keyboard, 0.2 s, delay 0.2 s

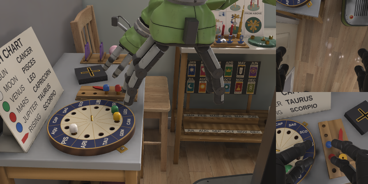R -77 347 806, -58 80 12, 22 1 97, 34, tips 18 -25 146, 18 25 147, -18 24 147, -18 -24 147. L 57 220 408, -6 100 6, 99 6 12, 126, tips 18 74 147, 18 -74 147, -18 -74 147, -18 74 147. Camera 474, 0 47 88, 100 0 0

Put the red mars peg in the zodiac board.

R> f16 w5 q2 x1
